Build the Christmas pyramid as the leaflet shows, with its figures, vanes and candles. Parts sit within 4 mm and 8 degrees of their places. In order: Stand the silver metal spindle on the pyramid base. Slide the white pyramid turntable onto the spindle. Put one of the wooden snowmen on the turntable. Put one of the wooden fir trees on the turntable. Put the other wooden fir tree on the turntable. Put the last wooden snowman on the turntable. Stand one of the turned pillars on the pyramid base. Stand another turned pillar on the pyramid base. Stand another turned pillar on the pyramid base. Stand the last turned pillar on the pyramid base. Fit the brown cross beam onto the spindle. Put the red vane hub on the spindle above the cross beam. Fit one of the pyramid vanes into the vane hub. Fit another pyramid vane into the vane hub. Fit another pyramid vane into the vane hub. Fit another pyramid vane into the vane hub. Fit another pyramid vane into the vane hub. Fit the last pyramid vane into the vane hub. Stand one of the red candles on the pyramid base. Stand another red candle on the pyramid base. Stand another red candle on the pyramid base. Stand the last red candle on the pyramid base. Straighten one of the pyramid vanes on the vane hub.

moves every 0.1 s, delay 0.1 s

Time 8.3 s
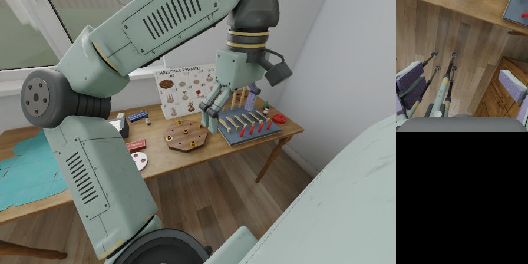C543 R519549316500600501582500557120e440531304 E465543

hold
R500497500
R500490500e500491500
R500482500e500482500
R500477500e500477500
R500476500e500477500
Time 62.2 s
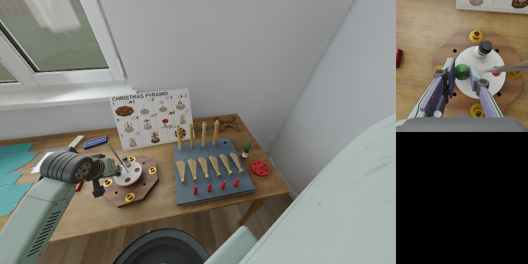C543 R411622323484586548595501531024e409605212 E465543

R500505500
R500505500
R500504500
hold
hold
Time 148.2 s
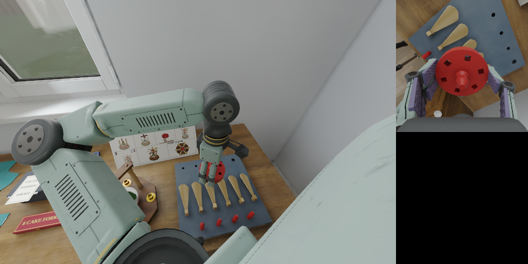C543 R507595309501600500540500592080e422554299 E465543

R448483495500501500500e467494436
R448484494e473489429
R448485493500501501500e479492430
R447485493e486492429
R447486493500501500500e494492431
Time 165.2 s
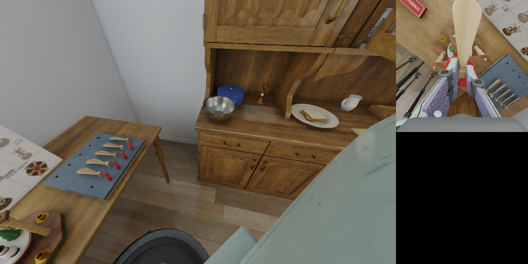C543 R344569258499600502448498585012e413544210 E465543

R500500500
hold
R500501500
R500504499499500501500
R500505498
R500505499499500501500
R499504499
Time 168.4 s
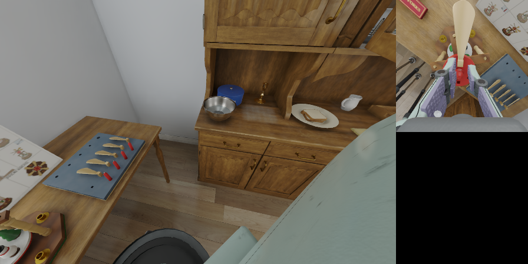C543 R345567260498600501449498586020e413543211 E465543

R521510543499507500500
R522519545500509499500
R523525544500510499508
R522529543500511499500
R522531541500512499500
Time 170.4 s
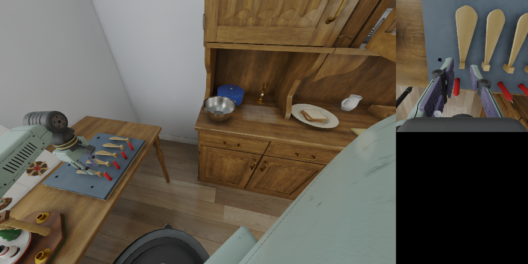C543 R383624329499600500511500599028e399569240 E465543

hold
hold
R500503500
R501508500500500499500
R501514500
R500517500
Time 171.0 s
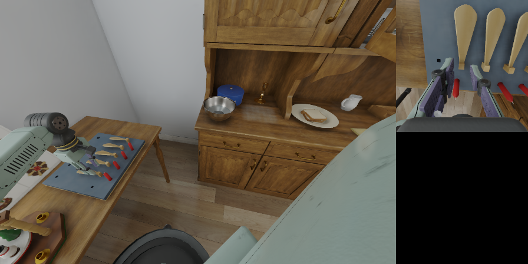C543 R383626329500600500512500599028e399570240 E465543

R500516500
R500512500
R501509499
R500506500
hold
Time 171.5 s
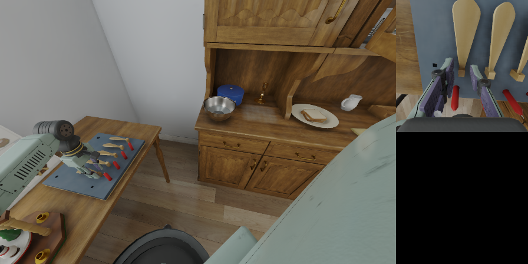C543 R383633329500600500512500599028e399574240 E465543

hold
hold
R500500500500500500481
hold
hold
hold
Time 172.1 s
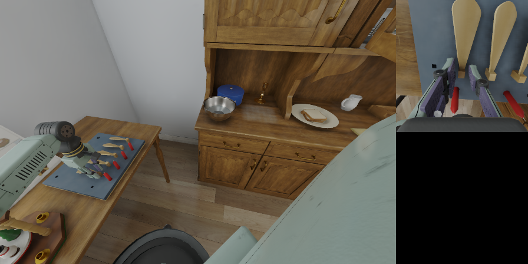C543 R383634329500600500512500599020e399574240 E465543

hold
hold
hold
R500500500500500500496
R500498500
R500492500
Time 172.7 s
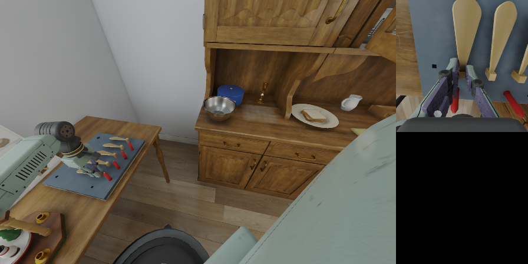C543 R383634329500600500512500599012e399574240 E465543

R500485500
R500481500
R501476498500499500500
R501465495500496500500
R502456490500492500500
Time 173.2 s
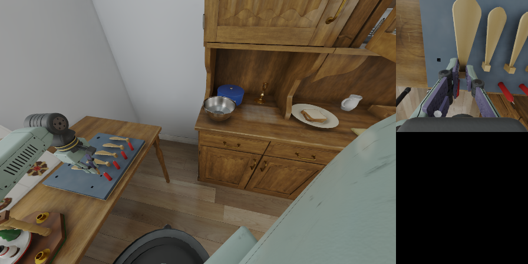C543 R383624329500600500510500599012e399570240 E465543

R503450486500489500500
R505450483500487499500
R505450483499486499500
R505450484499486500500
R504455486500489500500
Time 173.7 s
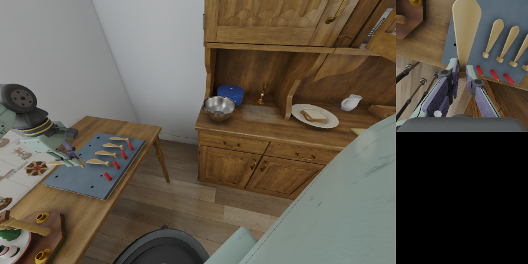C543 R385597321500600500488500599012e402556234 E465543

R503463487500492500500
R502475491
R502486495500498500500
R500494498
R500498499
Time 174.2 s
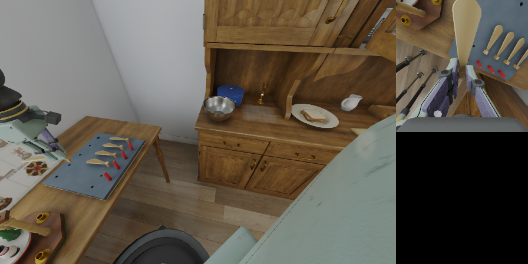C543 R387583316500600501477499597012e405548231 E465543

hold
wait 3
B505501506
B515502519
B527505536
B537508551
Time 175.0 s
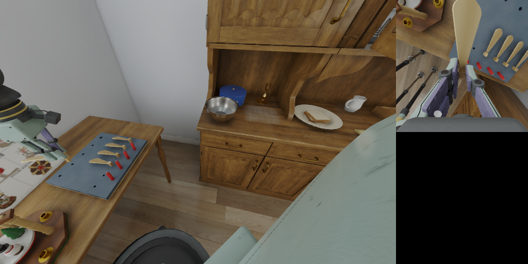C543 R387582316499600501478499597012e405547231 E465543

B544510560
B547511563
B546510562
B541509555
B532507544
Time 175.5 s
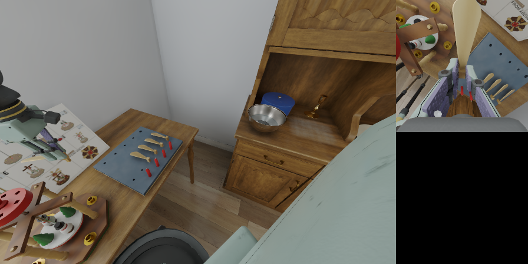C543 R387582315500600501477499597012e405547230 E465543

B520504527
B508501511
hold
hold
hold
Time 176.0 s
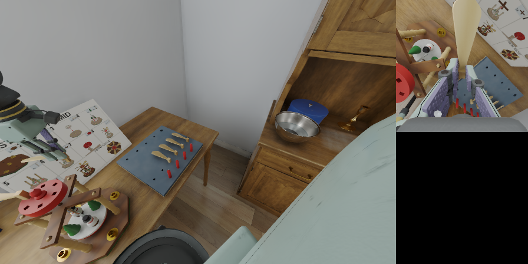C543 R387582316500600501477499597012e405547230 E465543

hold
hold
R500499499
R502495494500498500500
R503489488500495500500
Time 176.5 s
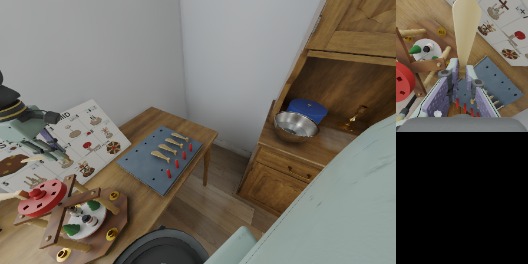C543 R387582315500600501477499597012e405547230 E465543

R505481480500489500500
R506476475500484500500
R507475474500481500500
R506477477500481500500
R506479479500481500500e510489485
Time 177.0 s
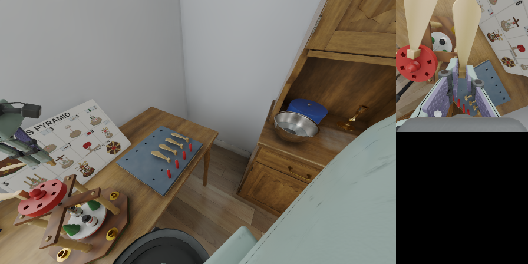C543 R390571304499600501453498588012e410542221 E465543

R506479480500481499500e505498488
R506482479499481499500e503502489
R506484478499481500500e504502487
R507488477499481500500e505503484
R508491474500480500500e506505481
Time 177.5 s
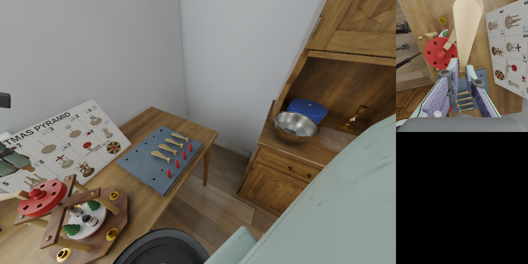C543 R394561292499600501425498566012e413540214 E465543

R508498471500480500500e509506476
R507505469500481500500e514503471
R506514473499484500500e518499470
R505520479499486500500e516500474
R503519488500490499500e511500483
